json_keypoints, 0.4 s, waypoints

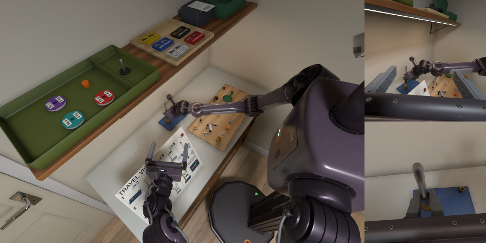R 700 -227 124, 68 -20 -71, -29 -96 0, 15. L 480 113 420, 28 -96 -8, -96 -28 3, 110. Base. Camera 297 355 988, 26 -52 -81, -92 -39 -5
{"right": {"points": [618.4, -202.3, 209.1, 704.5, -210.1, 124.1, 694.5, -243.1, 124.1]}, "left": {"points": [446.4, 227.5, 429.7, 417.7, 94.2, 422.2, 542.3, 131.1, 418.6]}, "base": [0.0, 0.0, 0.000]}

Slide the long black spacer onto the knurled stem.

{"right": {"points": [618.2, -203.8, 183.4, 707.8, -199.8, 98.4, 690.6, -256.8, 98.4]}, "left": {"points": [446.0, 227.3, 430.0, 417.3, 94.1, 422.2, 541.9, 130.9, 418.7]}}
